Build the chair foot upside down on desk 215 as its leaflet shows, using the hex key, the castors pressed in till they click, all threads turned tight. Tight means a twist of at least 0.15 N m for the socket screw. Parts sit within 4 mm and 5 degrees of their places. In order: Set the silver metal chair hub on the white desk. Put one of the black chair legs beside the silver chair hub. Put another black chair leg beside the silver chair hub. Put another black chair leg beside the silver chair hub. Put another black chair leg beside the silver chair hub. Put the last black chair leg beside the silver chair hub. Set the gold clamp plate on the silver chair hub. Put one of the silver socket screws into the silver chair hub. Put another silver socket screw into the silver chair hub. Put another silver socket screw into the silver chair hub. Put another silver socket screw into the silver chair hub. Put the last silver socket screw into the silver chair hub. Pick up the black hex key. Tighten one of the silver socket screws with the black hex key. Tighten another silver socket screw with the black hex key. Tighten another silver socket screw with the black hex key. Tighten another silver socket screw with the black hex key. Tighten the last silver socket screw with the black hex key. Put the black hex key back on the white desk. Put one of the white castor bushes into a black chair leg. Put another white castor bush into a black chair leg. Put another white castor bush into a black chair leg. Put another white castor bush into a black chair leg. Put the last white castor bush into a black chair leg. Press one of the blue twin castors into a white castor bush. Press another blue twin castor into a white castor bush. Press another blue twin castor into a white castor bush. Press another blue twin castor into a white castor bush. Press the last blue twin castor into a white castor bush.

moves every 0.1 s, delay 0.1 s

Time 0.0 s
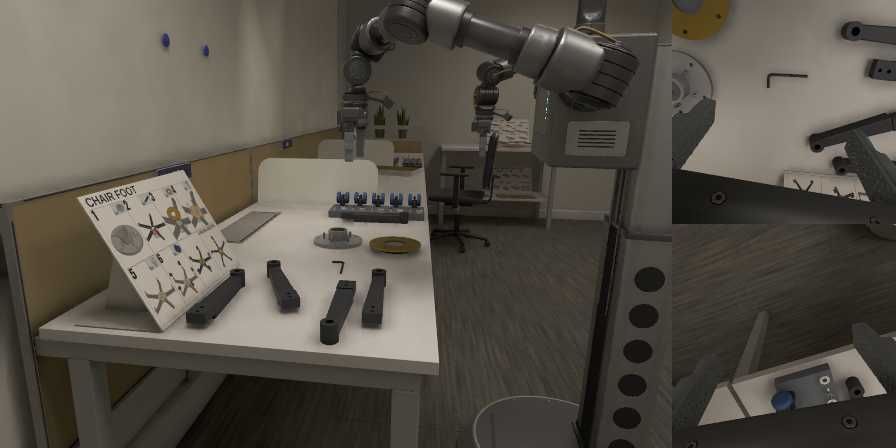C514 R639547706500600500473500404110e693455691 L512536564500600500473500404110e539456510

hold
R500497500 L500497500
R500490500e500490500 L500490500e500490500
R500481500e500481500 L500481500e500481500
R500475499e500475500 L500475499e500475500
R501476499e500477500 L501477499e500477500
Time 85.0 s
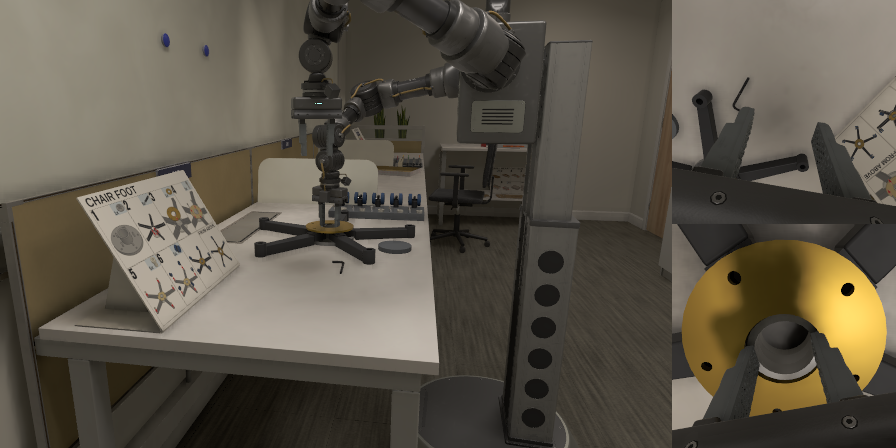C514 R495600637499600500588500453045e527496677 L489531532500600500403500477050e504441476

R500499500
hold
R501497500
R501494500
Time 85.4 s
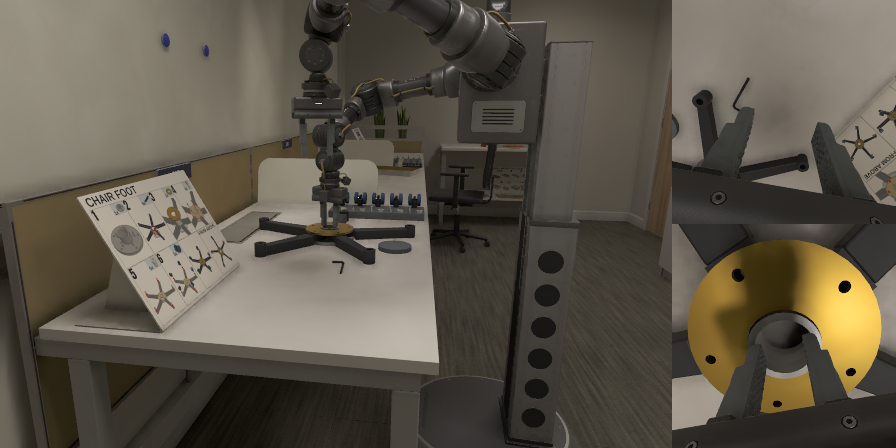C514 R495600637499600500588500453032e527496677 L489531532500600500403500477050e504441476

R500494500
hold
hold
hold
R501494510500497500500
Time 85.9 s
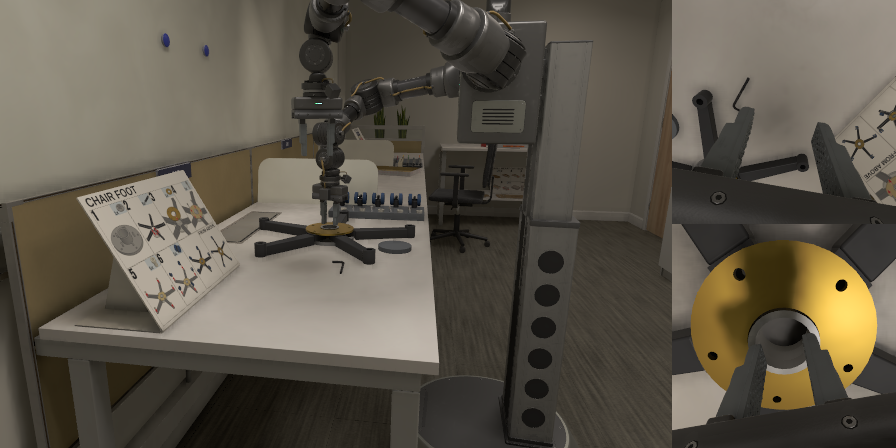C514 R495598637499600500588500453032e527495677 L489531532500600500403500477050e504441476

R502488523500492500497
R502487546500484500500e510480529
R503492562500478499500
R503496574500474500500
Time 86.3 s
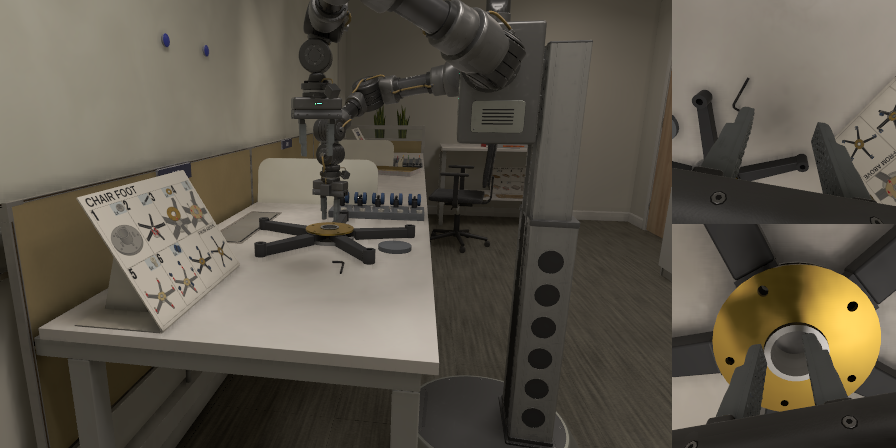C514 R496595645499600500592500462032e529491683 L489531531500600500403500477050e504441476

R504498577500473500500
R504498577500472500500
R504498577500472500500e527496535
R504498577501472500500e527503532
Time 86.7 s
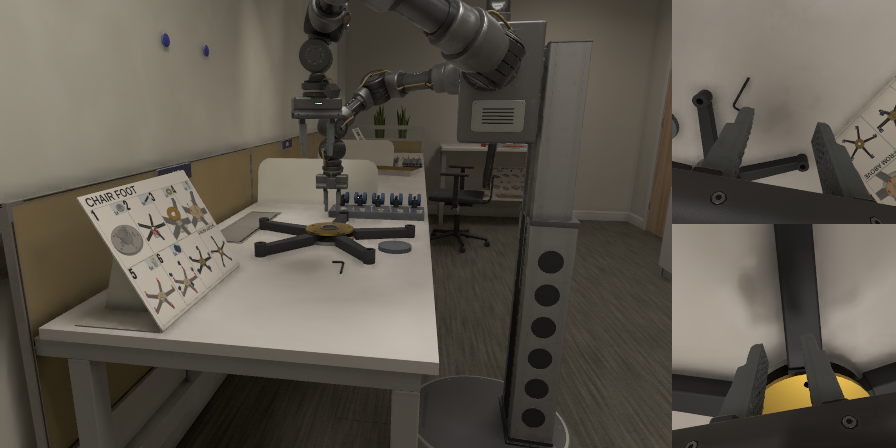C514 R497594673500600500600500496029e538485698 L489531532500600500403500477050e504441476

R505499579501472500500e524503527
R504499577500472500500e522505521
R503499577500472500500e517507515
R503499566500476500500e512510509
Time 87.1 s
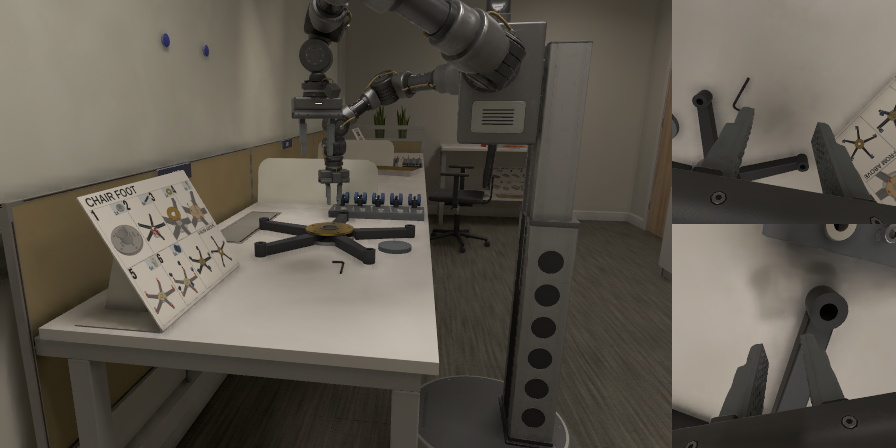C514 R498593702500600500595500532029e547486708 L489531532500600500403500477050e504441476

R502499554501480500500e507511504
R501499531501488500500
R501499513
R500499502
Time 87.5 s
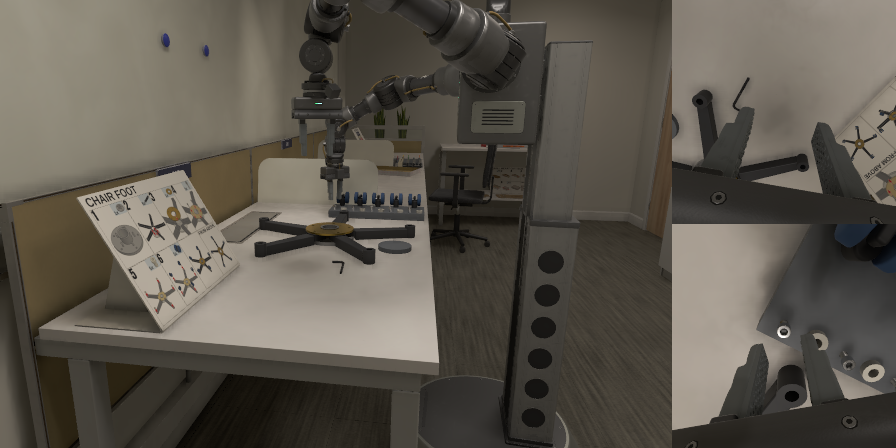C514 R500593723500600500583500555029e550490711 L489531532500600500403500477050e504442476

hold
hold
hold
R499509499
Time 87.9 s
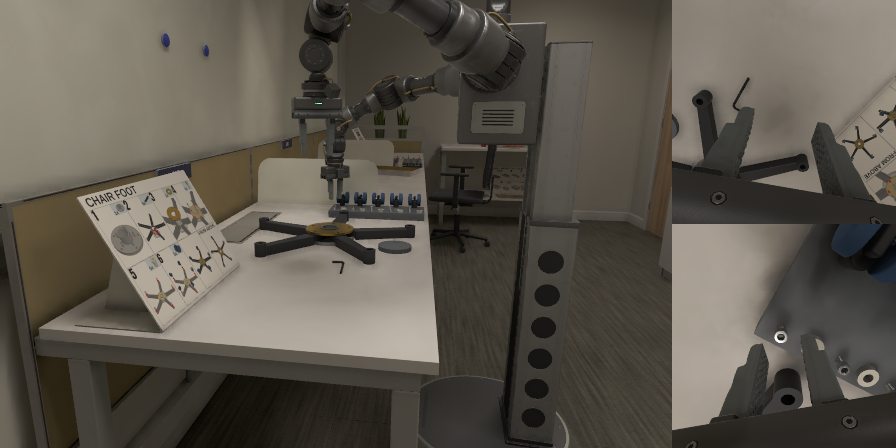C514 R500593724500600500583500556029e550490711 L489531532500600500403500477050e504441476

R498516499
R498519499
R499515500
R500510500
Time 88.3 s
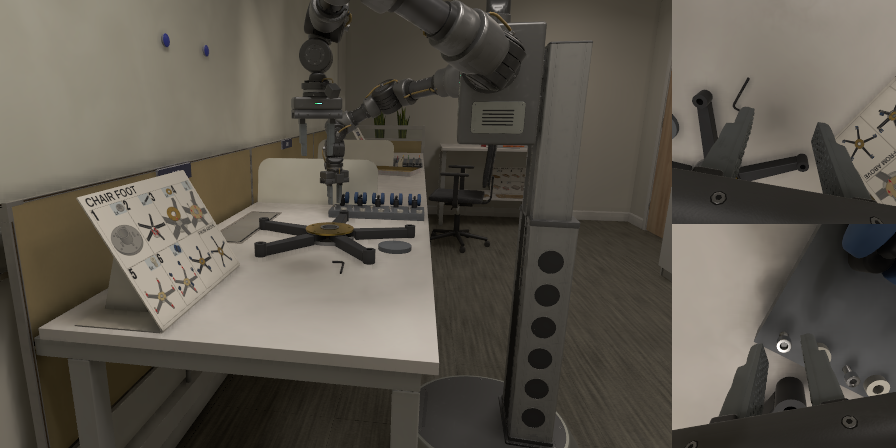C514 R499598724501600500583500556029e549494709 L489531532500600500403500477050e504441476

R500506500
hold
hold
hold
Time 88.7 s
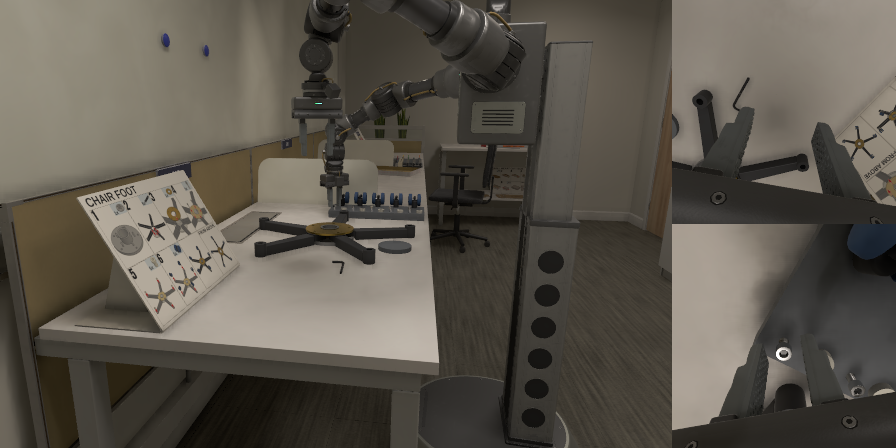C514 R499601724500600500583500556029e548496708 L489531532500600500403500477050e504441476

R500499500500500500471
hold
hold
hold
hold
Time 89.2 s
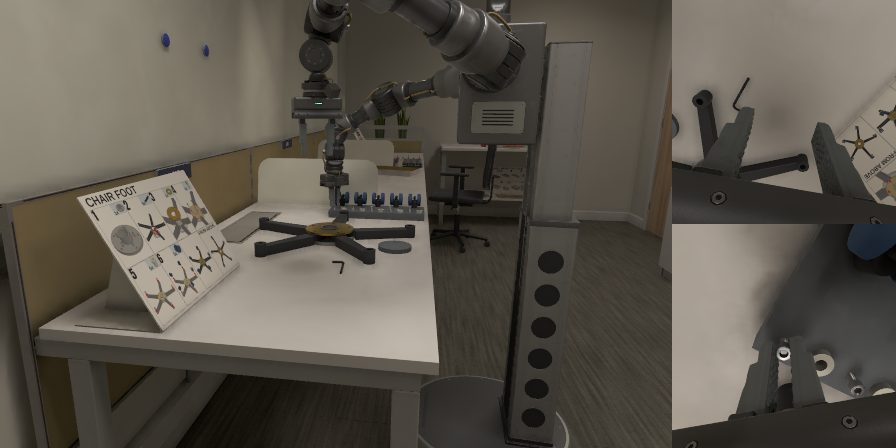C514 R499600724500600500583500556012e548496708 L489531532500600500403500477050e504441476

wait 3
R500485500
R500472498500498500500
R498469490500490501500
R497478479500479500500
R492487465500465500500
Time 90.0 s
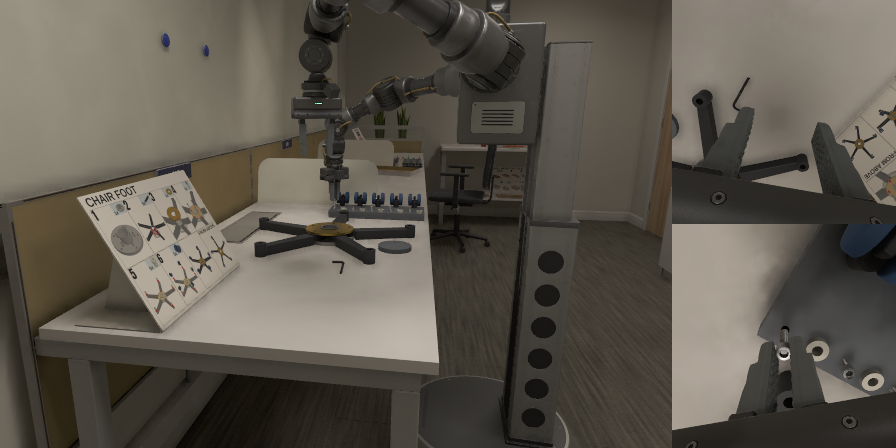C514 R499593723500600500581500559012e550490711 L489531532500600500403500477050e504441476

R489492456500455499500e489490490
R488496449499449499500e485490485
R489498449499448500500e483494485
R489498449499448500500e484496483
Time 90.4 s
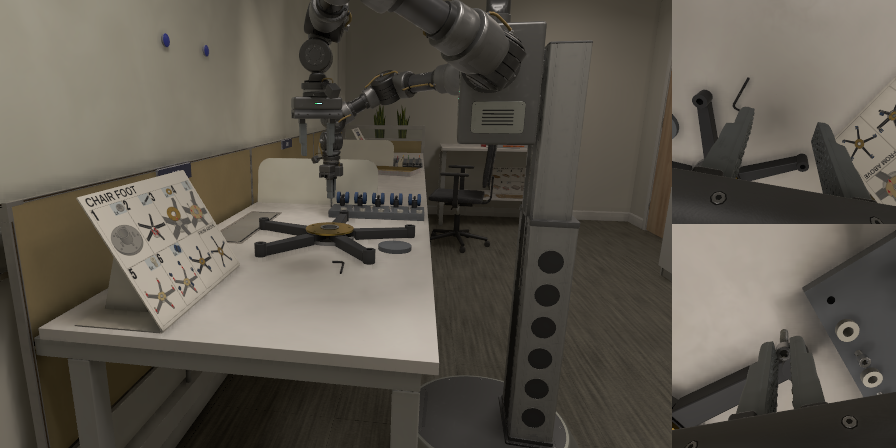C514 R495589708500600500539500592012e547485708 L489531532500600500403500477050e504441476

R489498449500448500500
R488498449500448500500
R488498449500448500500e479497475
R489499449500448500500
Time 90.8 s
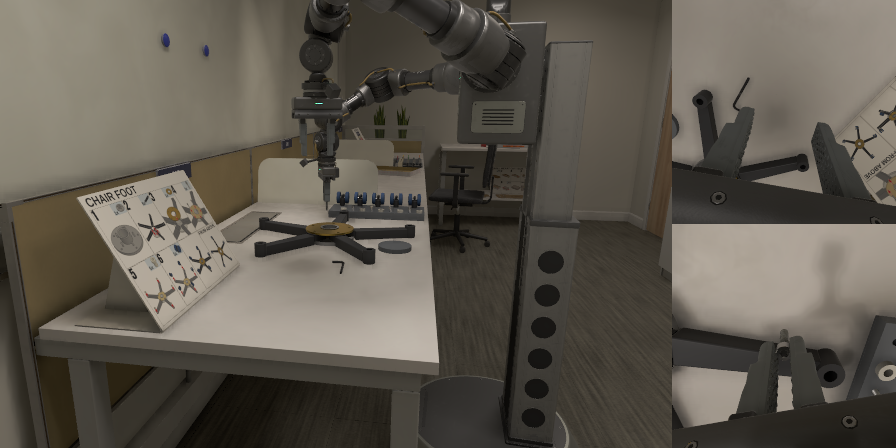C514 R491588689500600500473500596012e540483700 L489531532500600500403500477050e504441476

R489499449500448500500
R489498449500448500500e479499469
R488498449500448500500
R488498449499448500500
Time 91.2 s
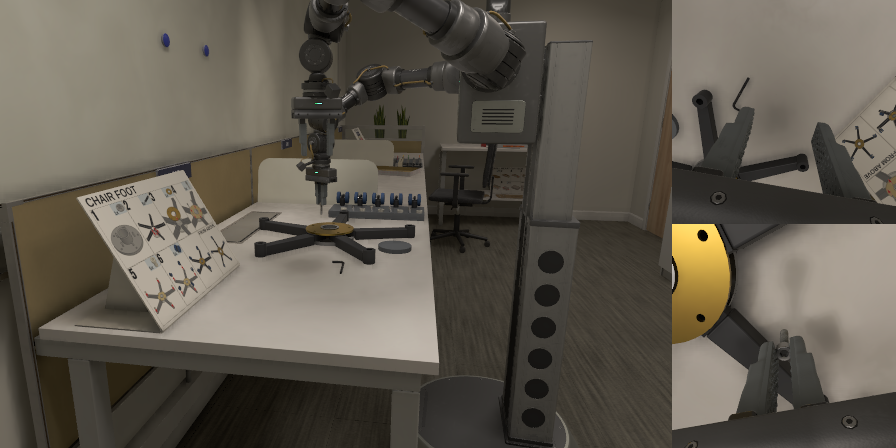C514 R487588670500600500418500558012e532482690 L489531532500600500403500477050e504441476

R489499450500449500500e482500464
R489498454500453500500e485501466
R492499462500460500500e488498469
R495499477500475500500e492496479
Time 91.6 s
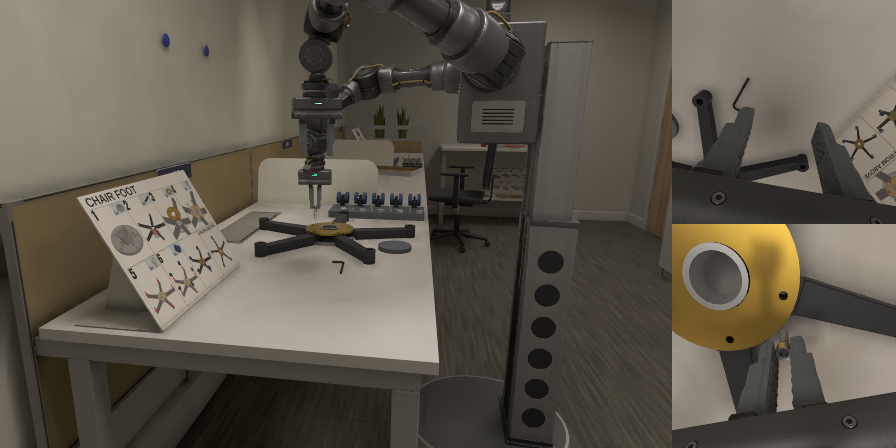C514 R482588651500600500400500495012e525482676 L489531532500600500403500477050e504441476

R498499490e497498491
hold
hold
hold
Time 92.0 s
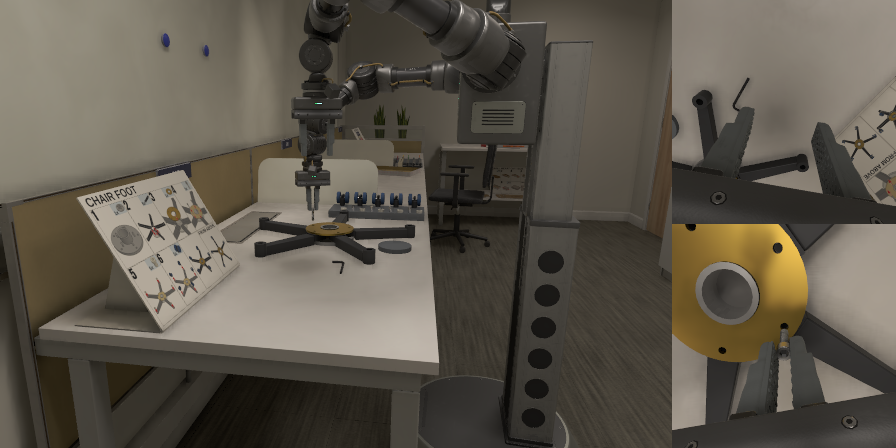C514 R481587645500600500404500473012e523481671 L489531531500600500403500477050e504441476

hold
R500503500500496500500
R500506500500492500500
R500509501500489500500
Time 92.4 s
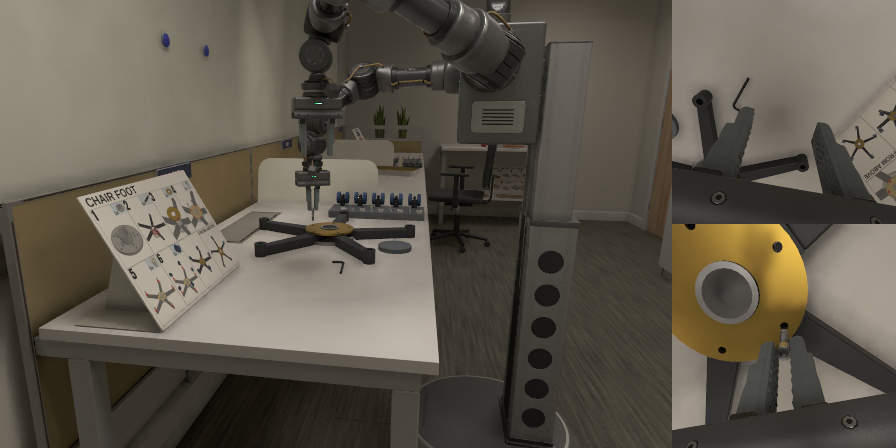C514 R481588645500600500404500473012e523481671 L489531532500600500403500477050e504441476

R500510500500490500500
R500511500500493500500
R500512500
R500517500
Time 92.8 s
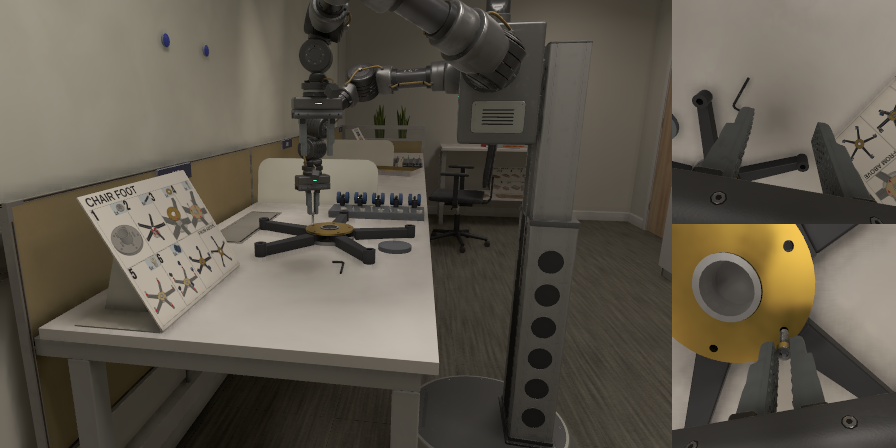C514 R481591645500600500408500461012e523483669 L489531532500600500403500477050e504441476

R501522500
R500519500
R500512500
R499505500
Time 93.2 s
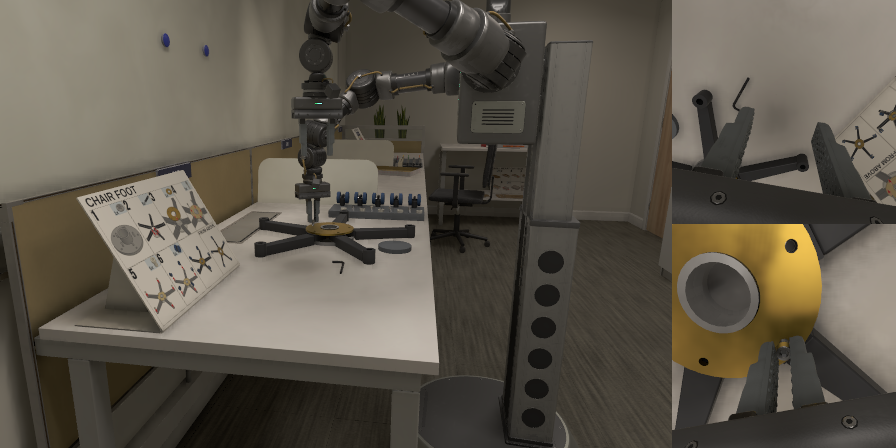C514 R481599645501600500408501460012e523489668 L489531532500600500403500477050e504441476

hold
hold
hold
R500502500500512500500
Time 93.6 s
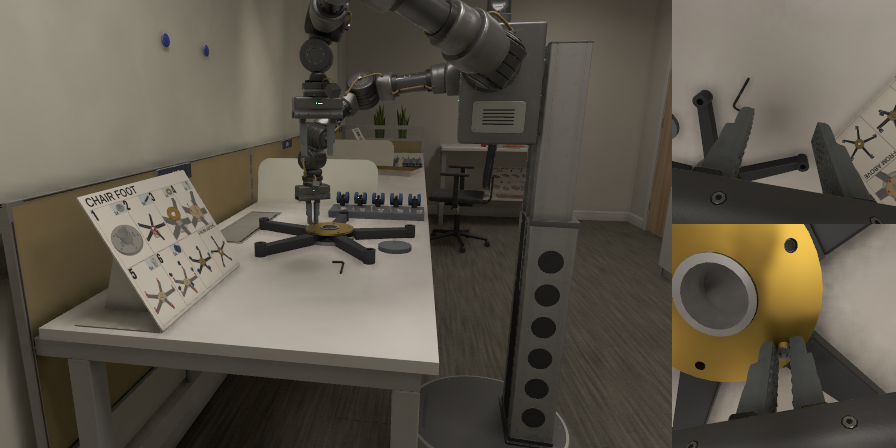C514 R481599645500600500408500460012e523490667 L489531532500600500403500477050e504441476

R500502500500525500500
R500502500500543500500
R500502500500555500500
R500502500499563501500
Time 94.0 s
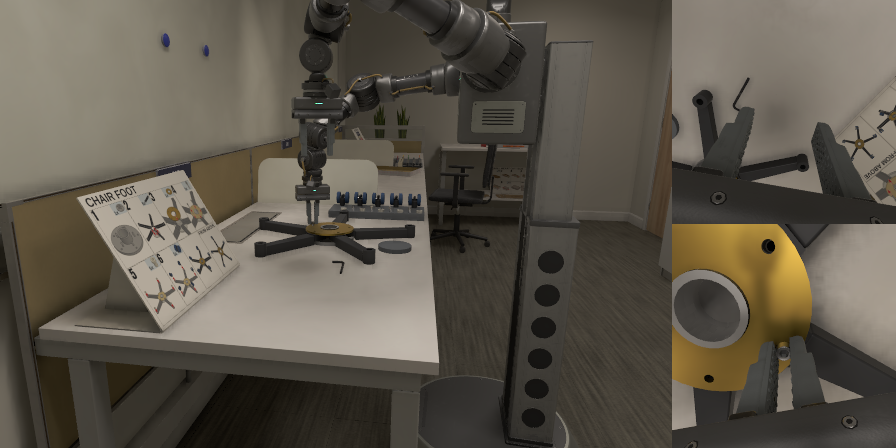C514 R481599645500600500401501487012e523491668 L489531532500600500403500477050e504441476

R500502500499565501500
R500502500499566500500
R500502500500566500500
R500502500500566500500
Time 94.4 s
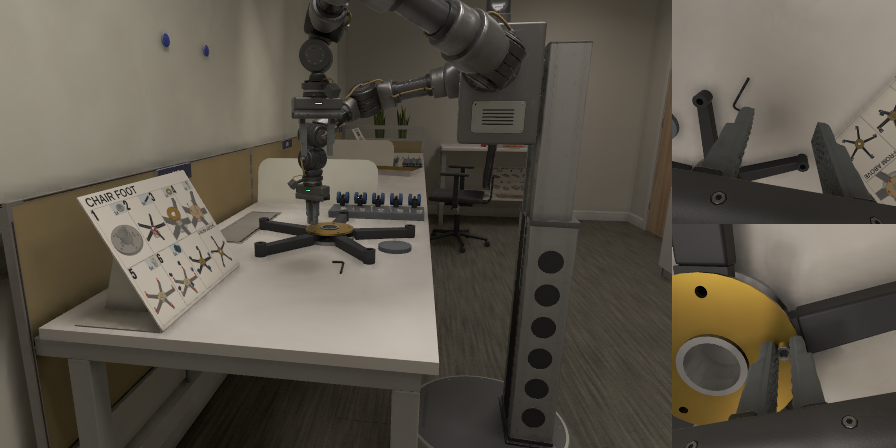C514 R481599645500600500423500564012e525497671 L489531532500600500403500477050e504441476

R500502500500565500500
R500502500499566500500
R500502500499565500500
R500502500499566500500
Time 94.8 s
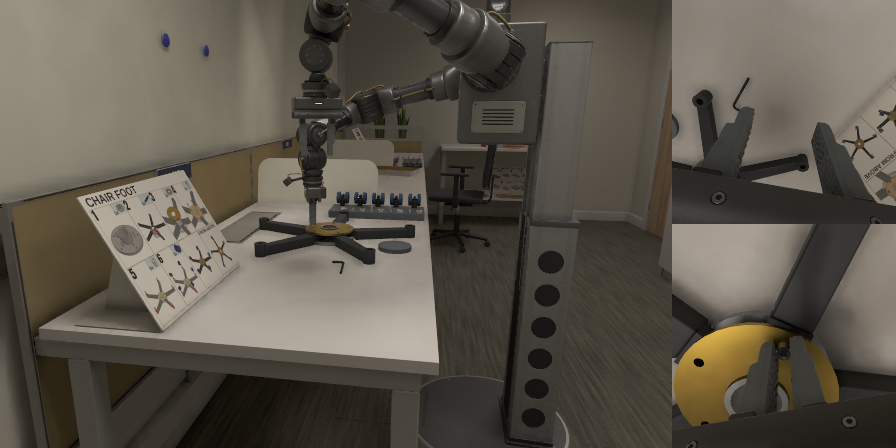C514 R481599645500600500497500600012e527503673 L489531532500600500403500477050e504441476

R500502500500565500500
R500502500500566500500
R500502500500565500500e503505500
R500502500499566500500
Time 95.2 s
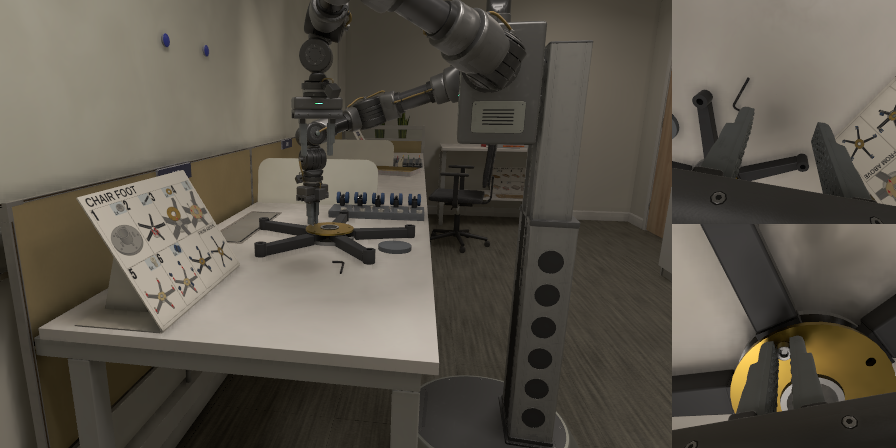C514 R481600645500600500572500569012e529509673 L489531532500600500403500477050e504441476

R500502500499565500500e500501500
R500502500499566500500e500500501
R500502500500566500500e499498499
R500502500500566500500e500500499
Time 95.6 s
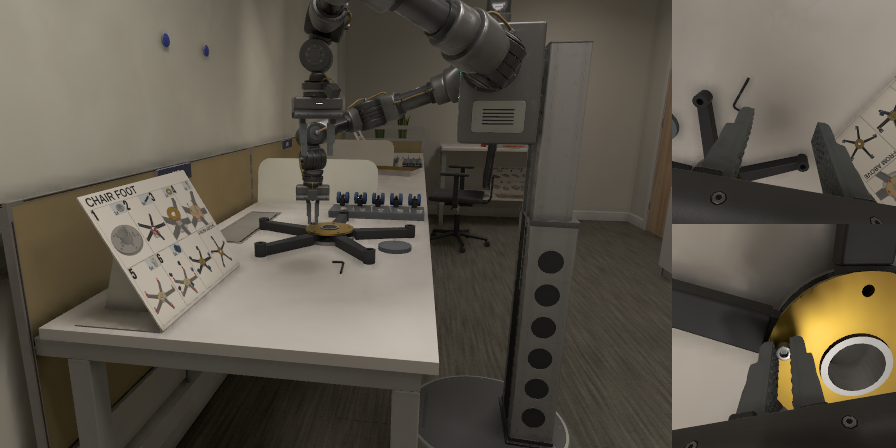C514 R481600645499600500600500492012e530509673 L489531532500600500403500477050e504441476

R500502500500565500500e500501499
R500502500500565500500e500500499
R500502500500566500500
R500502500500565500500e501501499
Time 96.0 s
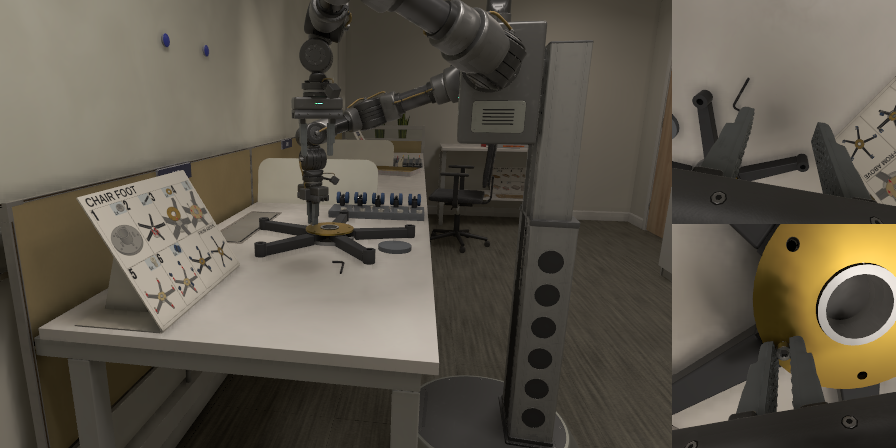C514 R481600645500600500560501420012e529509673 L489531532500600500403500477050e504441476

R500502500499564500500e500500500
R500502500500556500500e500498500
R500502500500545500518
R500502500500527500500
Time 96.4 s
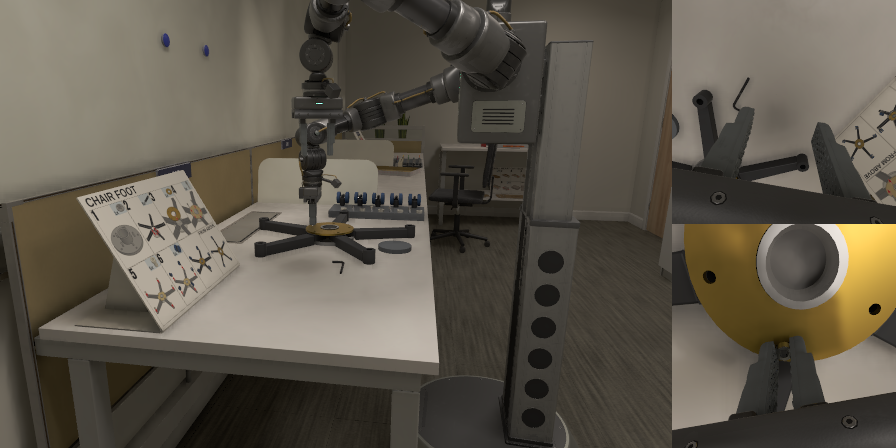C514 R481600645500600500483500401012e529509673 L489531532500600500403500477050e504441476

hold
hold
hold
hold
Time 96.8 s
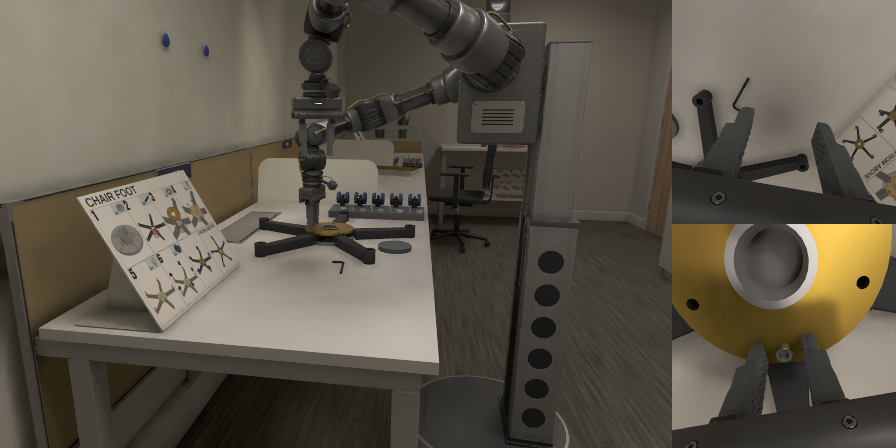C514 R481600645500600500460500408030e529510672 L489531532500600500403500477050e504441476

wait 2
R500494501
R501489501
R501485501e499488507
R503484505500496500500e500485511
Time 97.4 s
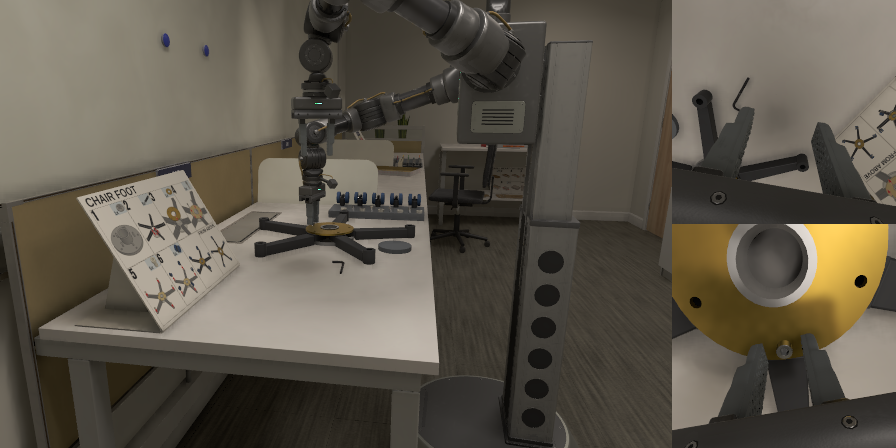C514 R481598645500600500460500408030e529509673 L489531532500600500403500477050e504441476

R509483519500484500500e505481525
R517484536500470500500e513482540
R523488549500459500500e521485549
R526493554500454500500
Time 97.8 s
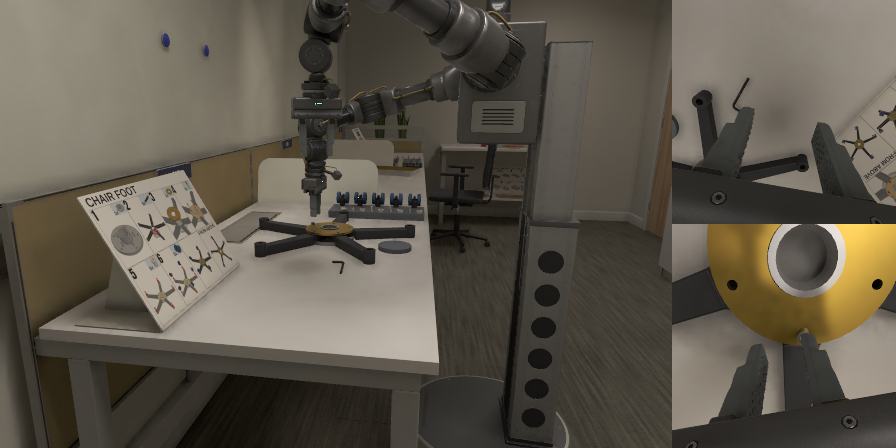C514 R484592651500600501478501402030e531503682 L489531531500600500403500477050e504441476

R528497556500452499500
R527499556500453499500
R527499556500453499500
R527500555500453499500
